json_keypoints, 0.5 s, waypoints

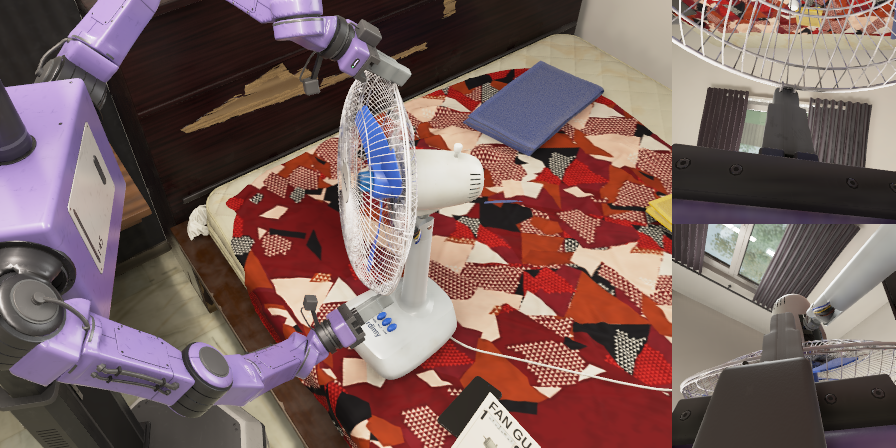R 588 8 278, 91 33 27, -11 80 -60, 0. L 644 159 706, 78 1 -62, -3 100 -2, 0. Base. Camera 453 -767 1361, 4 68 -73, 99 -13 -6
{"right": {"points": [479.5, -30.8, 246.5, 589.4, 0.5, 284.4, 587.2, 16.4, 272.5]}, "left": {"points": [550.2, 156.9, 780.9, 643.7, 168.6, 705.9, 644.3, 148.6, 706.2]}, "base": [0.0, 0.0, 0.000]}

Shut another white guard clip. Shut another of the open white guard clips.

{"right": {"points": [444.9, -44.7, 234.4, 558.2, -36.9, 289.9, 549.3, 26.0, 242.8]}, "left": {"points": [516.8, 162.9, 809.5, 611.4, 172.6, 735.5, 612.0, 152.3, 736.4]}}
